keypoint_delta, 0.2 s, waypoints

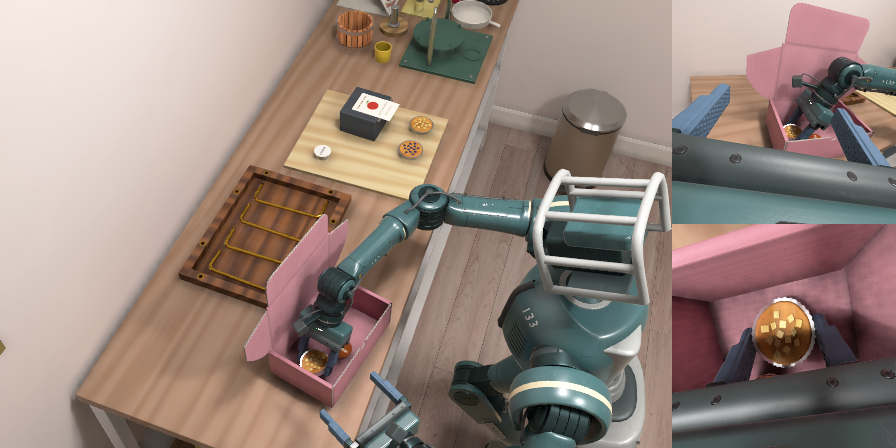R -43 1412 765, -22 91 -36, -84 1 54, 60. L 31 1207 582, -64 7 76, 76 5 64, 110. Base. Camera 1436, 0 77 63, 100 0 0

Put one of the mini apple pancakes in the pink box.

R500500500523499486477500515 B500500500
